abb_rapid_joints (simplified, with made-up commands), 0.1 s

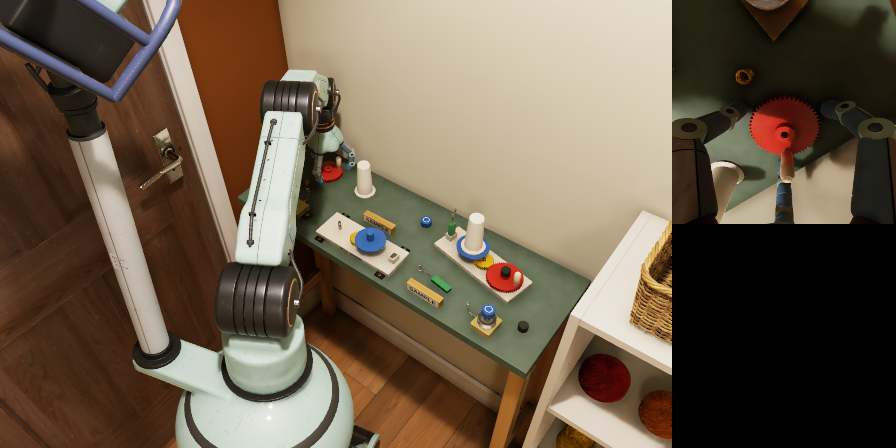R joints -16 56 62 -3 54 17, 603 178 14, 0 0 -100, 100 0 0, 93, tips 0 -55 146, 48 27 146, -47 28 147. Torso joints 266. Camera -491 -406 1100, 61 32 -73, 39 -92 -8
MoveAbsJ [-15.9,56.4,61.8,-3.1,53.7,17.5], v10, fine, tool0;
g_MoveTo 93.2;
Set_thumb [0.0,-54.6,146.4];
Set_index [47.6,26.8,146.3];
Set_middle [-47.2,27.6,146.6];
Set_torso [266.4];

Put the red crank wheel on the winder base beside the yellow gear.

MoveAbsJ [-15.9,56.8,61.2,-3.3,54.2,17.7], v30, fine, tool0;
g_MoveTo 87.6;
Set_thumb [0.0,-48.7,146.4];
Set_index [42.2,24.0,146.5];
Set_middle [-42.3,24.5,146.6];
